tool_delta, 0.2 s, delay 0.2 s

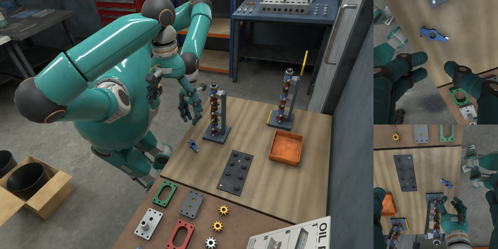R -75 397 528, 1 100 0, -90 1 43, 126, tips 0 -75 146, 12 74 147, -12 74 147. L -46 620 699, -4 100 -9, 62 -4 -78, 21, tips 0 19 146, 12 -18 147, -12 -18 147. Base. Camera 780, -7 68 73, 100 10 0

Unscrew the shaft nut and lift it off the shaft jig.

R500500500i500500500m500500500 L496502449506499567502t500501500i500500501m500500500
